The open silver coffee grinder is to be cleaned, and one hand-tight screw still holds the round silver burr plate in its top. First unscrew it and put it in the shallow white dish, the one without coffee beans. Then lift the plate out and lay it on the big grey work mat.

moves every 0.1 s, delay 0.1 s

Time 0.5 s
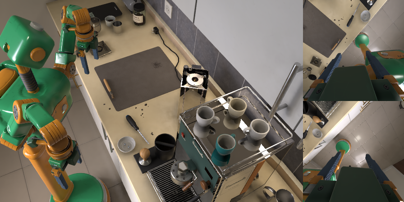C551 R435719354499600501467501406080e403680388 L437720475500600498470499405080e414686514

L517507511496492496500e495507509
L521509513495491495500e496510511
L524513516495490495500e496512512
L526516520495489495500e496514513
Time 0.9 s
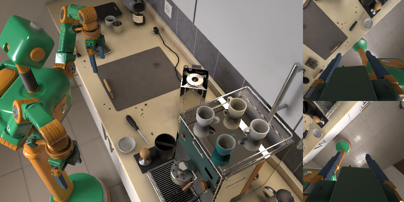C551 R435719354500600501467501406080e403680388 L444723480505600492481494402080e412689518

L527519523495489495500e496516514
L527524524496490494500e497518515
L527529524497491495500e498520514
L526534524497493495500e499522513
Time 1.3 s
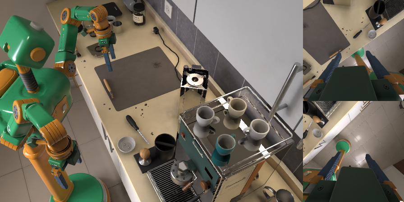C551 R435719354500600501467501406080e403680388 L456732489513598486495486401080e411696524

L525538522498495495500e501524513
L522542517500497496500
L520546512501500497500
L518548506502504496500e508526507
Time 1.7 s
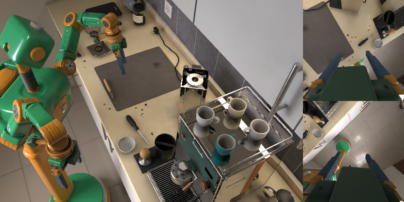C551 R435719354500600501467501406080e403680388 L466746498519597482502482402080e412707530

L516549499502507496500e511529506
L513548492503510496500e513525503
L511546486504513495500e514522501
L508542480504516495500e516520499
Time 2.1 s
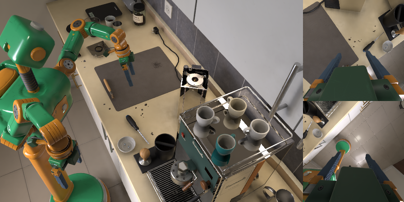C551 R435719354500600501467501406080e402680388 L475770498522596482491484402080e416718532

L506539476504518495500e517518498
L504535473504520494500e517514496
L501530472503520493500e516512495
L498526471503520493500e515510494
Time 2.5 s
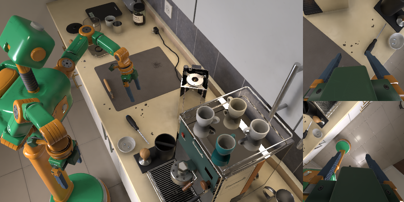C551 R435719354500600501467500406080e402680388 L478788488524595481464490407080e423725531

L496522472503521494500e515510494
L495519474503520494500e513508494
L493516476502519494500e512507495
L492512479502517495500e510505495
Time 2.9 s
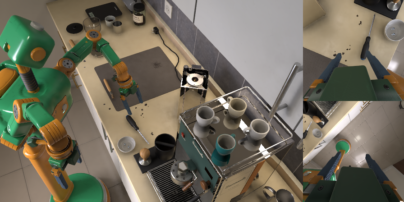C551 R435719354499600501467500406080e402680388 L477798477526594478437499422080e430729528

L493509483502515496500e509503496
Re501502499 L493508486501512497500e509496495
L494506489501510497500e508495497
L495504493501507498500e506498497
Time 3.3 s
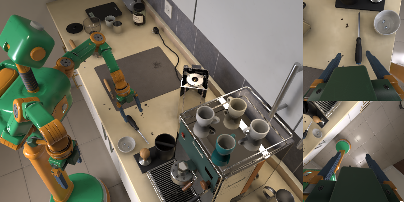C551 R435719354500600501467500406080e402679388 L474803469526593474421505438080e433730526

L495503496500504499500e503499498
L497501498500502500500
hold
hold
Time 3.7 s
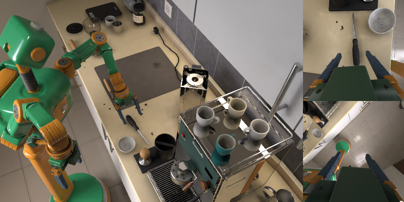C551 R435719354499600501467500406080e403680388 L473804467526592472417507445080e435729525

hold
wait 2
L497499500
hold
hold
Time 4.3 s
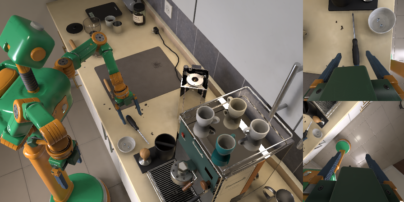C551 R435719354499600501467500406080e403680388 L473804467526593472417507445080e435729525

L499500499500500500460
L498502499500500500460
L497503499500500500470
L496504499500501499500
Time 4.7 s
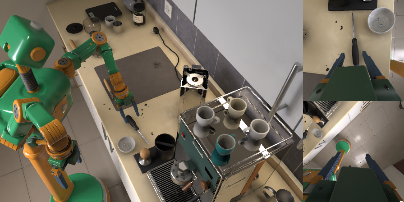C551 R435719354499600501467500406080e403680388 L473805467526593472417507445046e435729525

L495504499
L496504499
L497504499
L498505499
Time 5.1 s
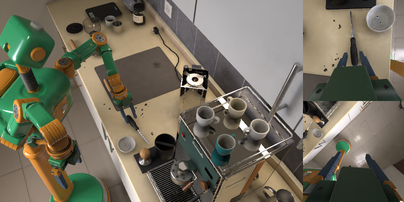C551 R435719354499600501467500406080e403680388 L471806467526592472417507445038e435730525

L498505500
L499505500
L499506500
L499505500
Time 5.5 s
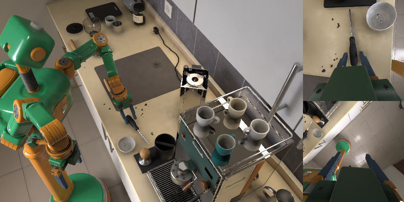C551 R435719354499600501467500406080e403680388 L471809467526592472417507445038e435730525

L498505500
L498505499
L499505499
L500505500
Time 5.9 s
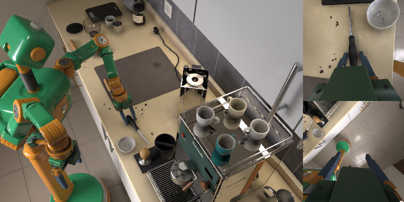C551 R435719354499600501467500406080e403680388 L471811467526592472417507445038e436731524

L499500500
hold
hold
hold
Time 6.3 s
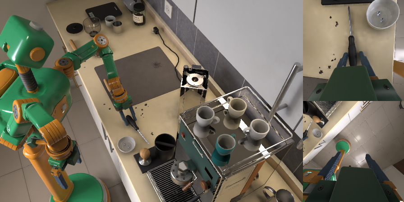C551 R435719354499600501467500406080e403680388 L471812467526592472416507445038e436731524

hold
hold
L500500500501500500462
hold
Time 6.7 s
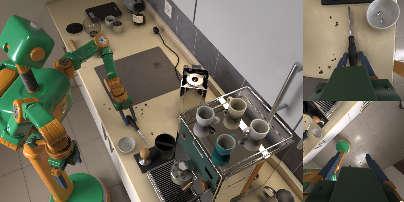C551 R435719354500600501467500406080e403680388 L471811467526592472417507445038e436731524

hold
hold
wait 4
R498499500 L499499500
R498494500e501494499 L499494500e500494500
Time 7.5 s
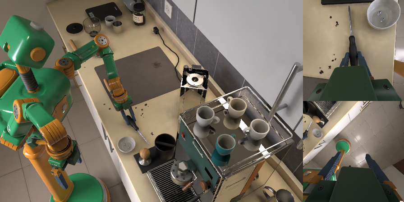C551 R435719354499600501467500406080e403680388 L471812467526593473417507445026e437731524

R498486499e501486499 L499485500e500485500
R498480499e501481499 L498479500e500480500
R498479499e501480499 L498477500e500479500
R498482499e501480500 L498481499e501480499
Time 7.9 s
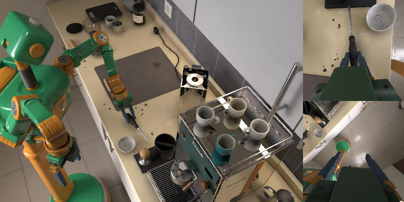C551 R435714354499600501467500406080e403675388 L471806467526593472416507445026e436726524

R499490499e501487500 L499489499e502487499
R499497500
hold
hold
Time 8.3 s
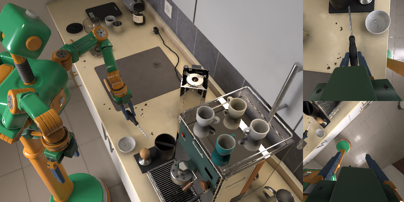C551 R435709354499600501467500406080e403669388 L471801467526593473417507445026e437720524

hold
hold
L498488500
L498474500
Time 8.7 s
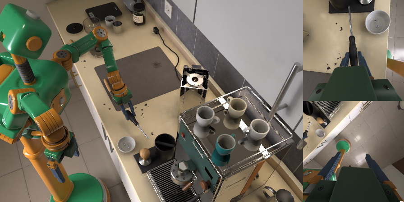C551 R435709354499600501467500406080e402669388 L471800467526593473416507445026e437720524

L498461499
L498453499
L499453499
L501457499499499500500
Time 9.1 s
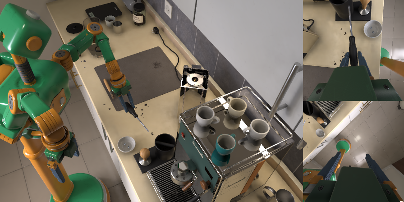C551 R435709354499600501467500406080e402669388 L471783467526593473417508445026e432717527

L504462499496493501500
L506467499492486503500
L509473499490480503500
L512477500489477503500
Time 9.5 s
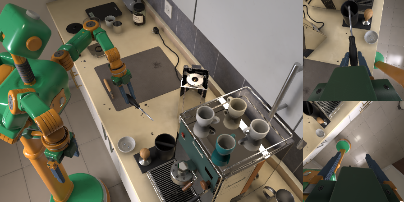C551 R435709354499600501467500406080e403669388 L474767467528591470425501433026e430715528

L513481501489476504500
L513483501488475504500
L512484500488476503500
L512484501488476503500
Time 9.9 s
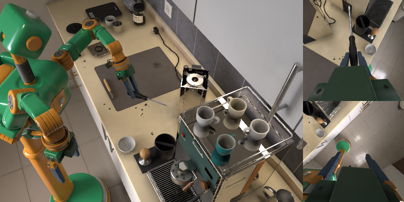C551 R435709354499600501467500406080e402669388 L480759467534588466455484412026e429714528

L512484501487477504500
L511484501486478504500
L511483502486478505500
L511483502486478505500
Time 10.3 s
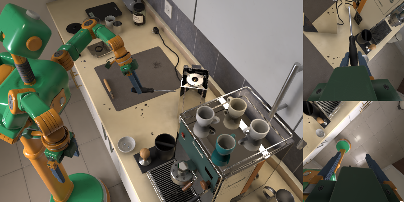C551 R435709354499600501467500406080e402669388 L486753468541583463489464407026e429714529

L510482502485478504500
L509482502485478504500
L509482503485478505500
L509482503484479506500
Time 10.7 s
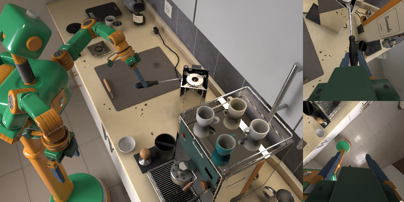C551 R435709354499600501467500406080e402669388 L491745469547578460522445419026e429714529

L509482503483480506500
L508481503483481506500
L508480503483481505500
L508481504483481505500
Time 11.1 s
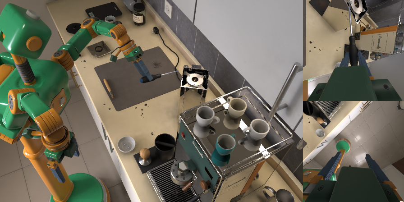C551 R435709354499600501467500406080e402669388 L496737471553573456550432446026e428713529

L507481504482481506500
L506480505482481506500
L506480505481482506500
L506480505480483507500
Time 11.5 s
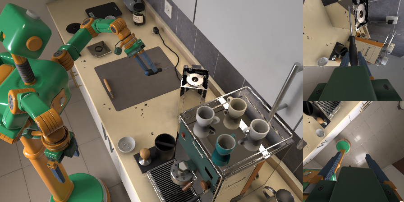C551 R435709354499600501467500406080e402669388 L499729473559566454567428483026e428713529

L505479505480484507500
L504479505480484507500
L504480506480483507500
L504479506480484506500
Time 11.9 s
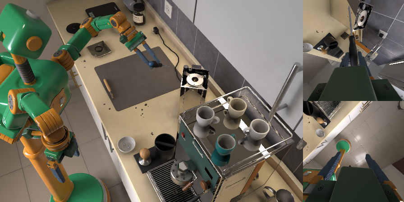C551 R435709354499600501467500406080e402669388 L502720476564559450575437522026e428713529

L503479506479485507500
L502479507478486507500
L502479507478487507500
L503479507478488507500
